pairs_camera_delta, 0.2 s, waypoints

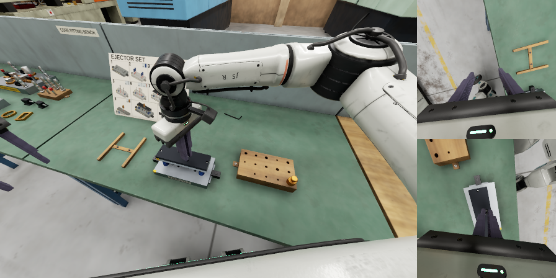R -73 51 455, 0 66 75, -58 61 -54, 8. L -474 84 359, 0 66 75, 39 -69 60, 72. Base. Head -7 49. Camera 496, 0 -66 -75

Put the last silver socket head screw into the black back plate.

R: position x=+0 y=+4 z=+4 grip=-8 | base forward=+0 left=+0 turn_left=+0.0
